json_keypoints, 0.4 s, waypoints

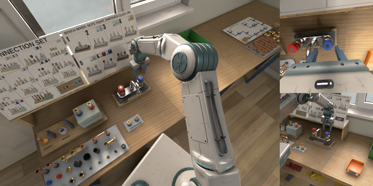R 382 552 164, 0 1 -100, 96 -27 0, 58. Base. Head 41 58. Camera -25 196 796, 40 35 -85, 66 -75 0
{"arm": {"points": [381.7, 551.3, 284.4, 343.9, 562.9, 164.5, 419.4, 541.6, 164.3]}, "base": [0.0, 0.0, 0.000], "head": [0.718, 1.012]}

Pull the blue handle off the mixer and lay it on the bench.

{"arm": {"points": [386.6, 548.9, 239.9, 348.9, 560.6, 120.0, 424.3, 539.2, 119.8]}, "base": [-0.1, 0.0, 0.000], "head": [0.716, 1.011]}
